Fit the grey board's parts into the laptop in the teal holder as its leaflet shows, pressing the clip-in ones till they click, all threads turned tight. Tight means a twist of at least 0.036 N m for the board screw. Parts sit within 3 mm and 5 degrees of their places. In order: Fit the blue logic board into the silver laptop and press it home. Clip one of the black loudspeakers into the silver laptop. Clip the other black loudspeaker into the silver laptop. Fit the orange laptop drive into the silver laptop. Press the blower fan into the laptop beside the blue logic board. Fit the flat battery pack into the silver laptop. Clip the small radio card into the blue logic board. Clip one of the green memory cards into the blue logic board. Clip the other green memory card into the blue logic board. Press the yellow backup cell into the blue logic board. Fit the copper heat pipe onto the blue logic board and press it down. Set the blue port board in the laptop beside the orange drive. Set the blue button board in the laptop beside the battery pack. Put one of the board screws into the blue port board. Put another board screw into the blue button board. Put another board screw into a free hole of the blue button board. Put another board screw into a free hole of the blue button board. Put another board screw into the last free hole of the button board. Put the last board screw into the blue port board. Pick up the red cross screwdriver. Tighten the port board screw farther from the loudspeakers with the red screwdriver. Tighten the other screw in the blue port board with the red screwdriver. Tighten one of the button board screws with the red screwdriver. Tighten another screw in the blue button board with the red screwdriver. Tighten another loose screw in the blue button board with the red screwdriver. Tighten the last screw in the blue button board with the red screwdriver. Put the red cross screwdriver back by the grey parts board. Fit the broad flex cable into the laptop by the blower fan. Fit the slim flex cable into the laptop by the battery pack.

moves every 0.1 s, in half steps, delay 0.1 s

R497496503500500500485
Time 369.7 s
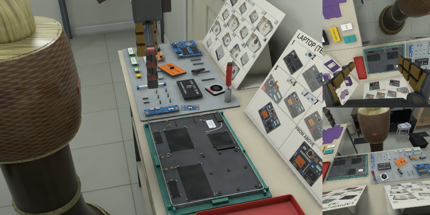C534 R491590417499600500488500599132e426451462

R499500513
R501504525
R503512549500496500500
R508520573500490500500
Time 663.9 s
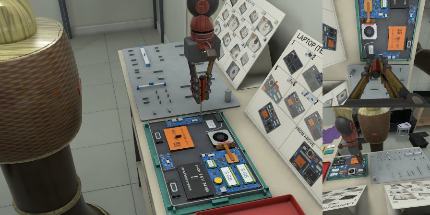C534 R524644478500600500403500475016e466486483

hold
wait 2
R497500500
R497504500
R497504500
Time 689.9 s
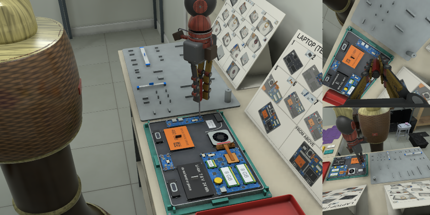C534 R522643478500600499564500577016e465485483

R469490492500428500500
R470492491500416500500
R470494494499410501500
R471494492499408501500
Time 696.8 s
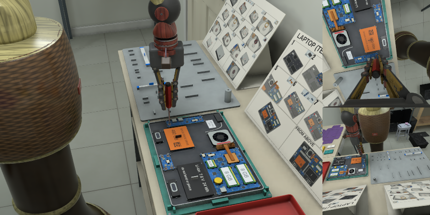C534 R499645472500600500400500504016e456479479

R497498500500608500500
R497498500501610501500
R497498500501610499500
R497498500501610499500
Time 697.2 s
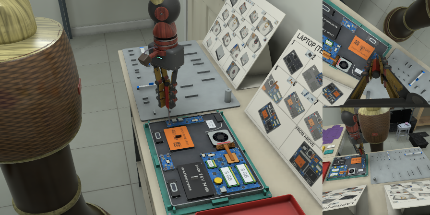C534 R499645472500600500431500573016e456479479

R497498500500610500500
R500498500501610501500
R499498501501608501500
R497498500501608499500
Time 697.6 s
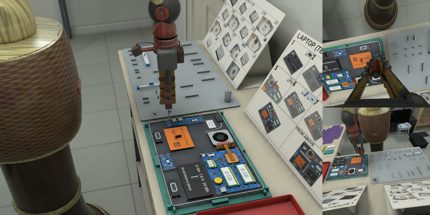C534 R499645473499600500503500600016e457479479

R497498500501610499500
R499498501501610499500
R499498501500610500500
R499498501500610500500
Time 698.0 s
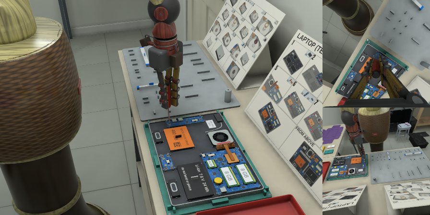C534 R499645473500600500572500569016e457479479

R500498500501610499500
R500498500501608499500
R500498500501608499500
R500498500500610500500
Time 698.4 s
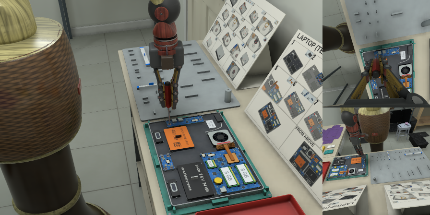C534 R499645473500600500600500498016e457479479

R500498500500610500500
R500498500501610499500
R499498499501610499500
R499498499501610499500
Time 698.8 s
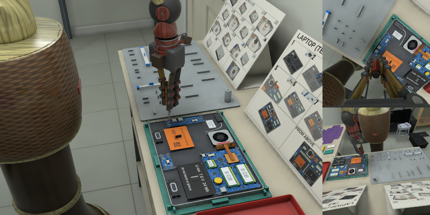C534 R499645473500600500569500427016e457479479

R500496500500602500500
R499490501499564499500
R499484501499518499500
R497484500499460499500
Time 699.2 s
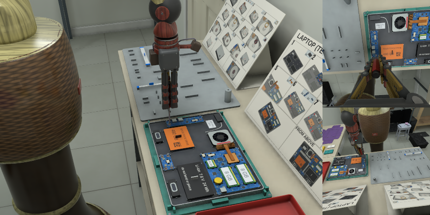C534 R500644473500600500518500402016e457479479

R494492500500416500500
R497498500500396500500
R497498500500392500500
R497498500500390500500
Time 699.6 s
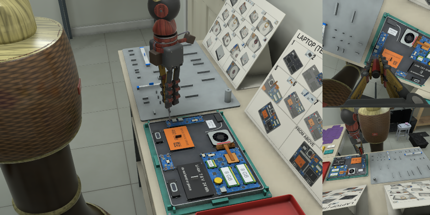C534 R500643473500600500569500427016e456478479

R497496500500390500500
R497496500500392500500
R497496500500392500500
R497498500499390499500
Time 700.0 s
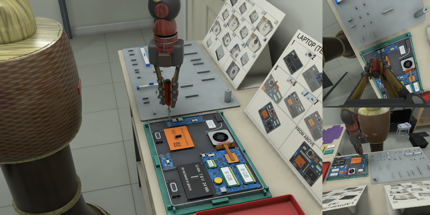C534 R499643473500600500600500497016e456478479

R497496500499390499500
R496496499500390500500
R499496499500392500500
R499498499500392500500
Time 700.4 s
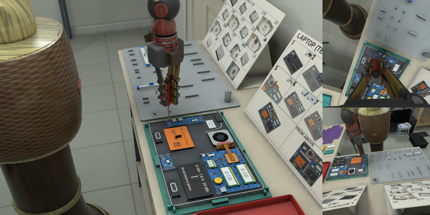C534 R499643473500600500572500569016e456478479

R499498499499390499500
R497496500499390499500
R497496500499390499500
R499496499500390500500
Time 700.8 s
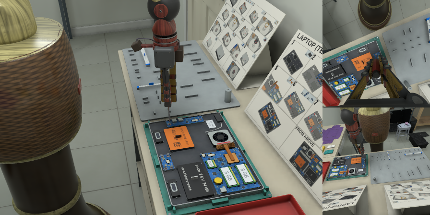C534 R499643473500600500503500600016e456478479

R499498499500390500500
R499498499500390500500
R499498499499392499500
R499496499499392499500
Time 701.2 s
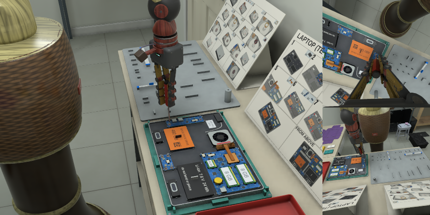C534 R499643472500600500431500572016e456478479

R499496501499390499500
R499496501500390500500
R499496499500398500500
R499496499500434500500
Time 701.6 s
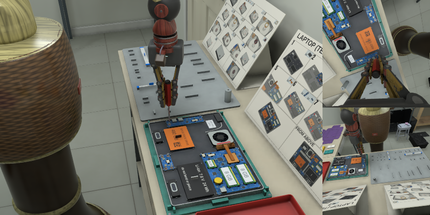C534 R499643473500600500400500503016e455478479

hold
hold
R497498500500500500500
hold
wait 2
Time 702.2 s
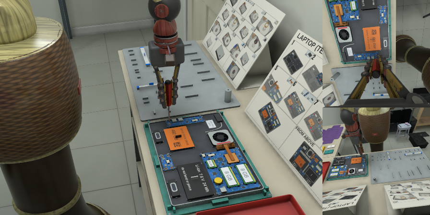C534 R499643472500600500401500483016e456478479

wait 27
R500500500
R500504500
R497506500
R497502500499498499500
R499498499
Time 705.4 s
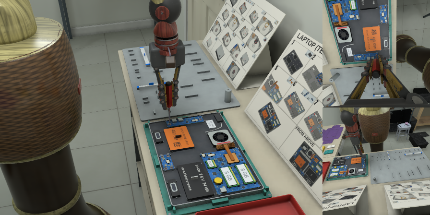C534 R500645472500600500401500483016e456479479

hold
R500498500
R497498503
R494498503
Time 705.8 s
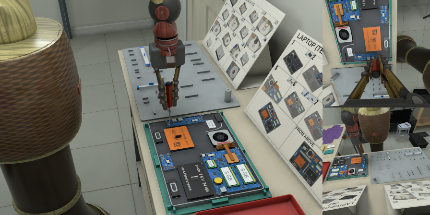C534 R500645472500600500402500483016e456479479

R494498500
R496500499
R499500499501508501500
R499500499501544501500
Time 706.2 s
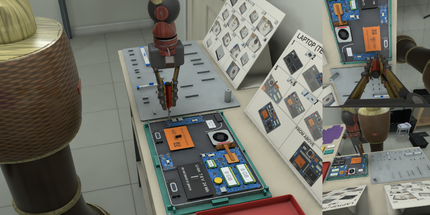C534 R499645473500600500401500483016e456479479

R499498499501584499500
R497498500501604499500
R497498500500608500500
R499498501500610500500
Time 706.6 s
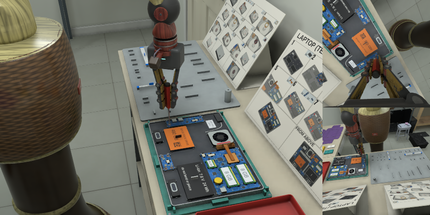C534 R499645472500600500408500540016e457479479

R499498501500610500500
R497498500501610499500
R497498500501608499500
R497498500501610499500
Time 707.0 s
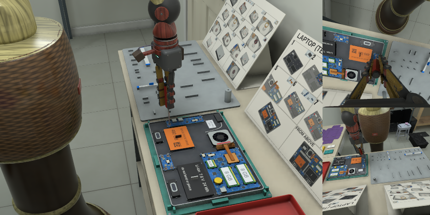C534 R499645473500600500464500593016e457479479

R499498501501610501500
R499498501501610501500
R499498501501608499500
R499498501501608499500
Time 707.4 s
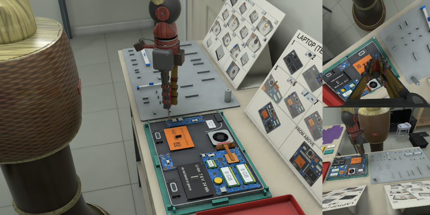C534 R499645473499600500540500592016e457479479

R499498501501610499500
R499498501501610499500
R499498501501610499500
R499498501501608499500
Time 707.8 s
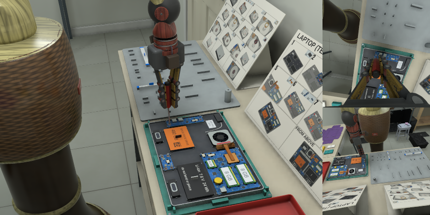C534 R499645473500600500593500536016e457479479

R500498500500608500500
R500498500500610500500
R500498500501610499500
R499496501501610499500
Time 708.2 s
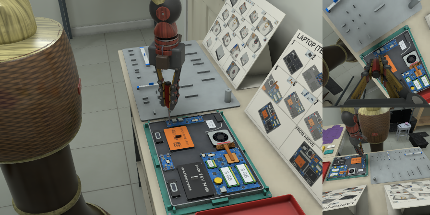C534 R499645473499600500592501460016e458479479

R500496500501610499500
R500498500501608499500
R500496500501602499500
R499490501500566500500
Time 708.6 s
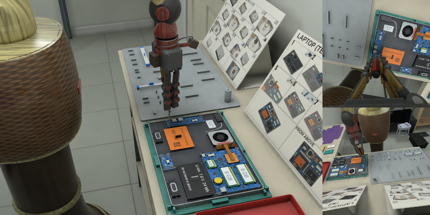C534 R500645473500600500537500407016e458479479

R499482501500518500500
R497484500499460499500
R497492500499416499500
R496498502500394500500
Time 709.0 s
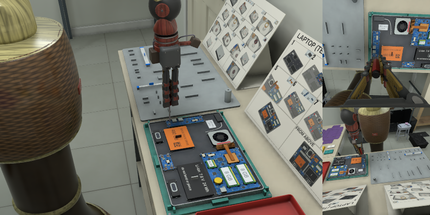C534 R500643473500600500537500407016e456478479

R497498500500392500500
R497496500500392500500
R497496500500392500500
R497496500500390500500
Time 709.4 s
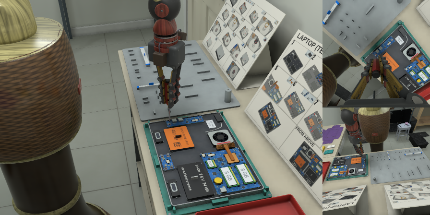C534 R500643473500600500592500460016e456478479

R497498500500390500500
R497496500500390500500
R497496500500390500500
R497496497500392500500
